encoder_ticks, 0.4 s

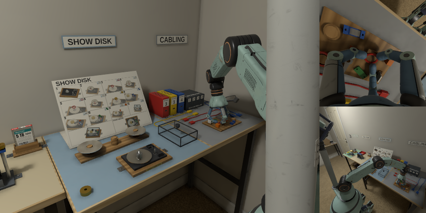R joints 35 52 61 -4 71 -124, 435 -378 15, -27 -1 -96, 0 100 -1, 27, tips 0 -24 133, 15 9 132, -20 11 133. Torso joints 212. Base. Camera -146 457 464, 75 -56 -35, -60 -80 0
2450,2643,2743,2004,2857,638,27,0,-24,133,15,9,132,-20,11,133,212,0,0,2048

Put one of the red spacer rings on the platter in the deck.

2449,2639,2738,2005,2867,638,12,0,-21,132,13,7,131,-16,9,131,212,0,0,2048
